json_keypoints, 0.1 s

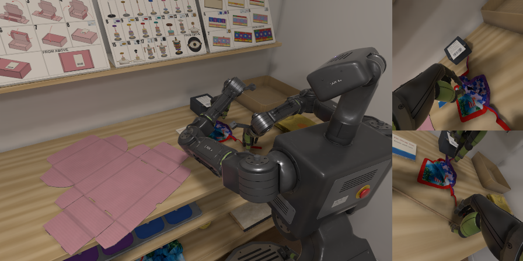R 396 -19 790, 1 0 -100, 90 -43 0, 26, tips 15 26 124, 21 67 126, 4 67 126, -13 68 122, -28 70 109. L 577 13 859, 1 0 -100, -100 -4 0, 0, tips 20 -36 125, 21 -59 126, 5 -38 67, -10 -38 58, -21 -38 55. Base. Camera -291 546 1466, 75 -34 -57, -40 -91 2
{"right": {"points": [395.0, -19.5, 910.3, 375.0, -9.1, 790.2, 416.2, -29.0, 790.4], "thumb": [15.1, 26.3, 124.5], "index": [21.2, 67.0, 125.6], "middle": [4.3, 67.1, 125.5], "ring": [-12.8, 68.0, 121.5], "little": [-27.5, 69.9, 109.3]}, "left": {"points": [576.8, 13.4, 979.4, 567.4, 12.6, 859.4, 587.4, 13.4, 859.5], "thumb": [20.2, -35.9, 125.0], "index": [21.1, -59.5, 125.6], "middle": [5.4, -37.7, 67.1], "ring": [-10.1, -37.6, 58.4], "little": [-21.2, -37.5, 54.8]}, "base": [0.0, 0.0, 0.000]}

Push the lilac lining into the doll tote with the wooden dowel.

{"right": {"points": [395.9, -19.5, 908.3, 375.8, -9.1, 788.3, 417.1, -28.9, 788.4], "thumb": [15.3, 26.3, 124.5], "index": [21.2, 67.2, 125.6], "middle": [4.3, 67.3, 124.8], "ring": [-12.8, 68.0, 121.6], "little": [-27.5, 69.5, 109.1]}, "left": {"points": [576.8, 13.4, 979.3, 567.4, 12.7, 859.3, 587.4, 13.5, 859.4], "thumb": [20.1, -36.2, 125.0], "index": [21.1, -59.7, 125.7], "middle": [5.4, -37.2, 67.5], "ring": [-10.3, -37.5, 58.5], "little": [-20.1, -36.8, 55.5]}}
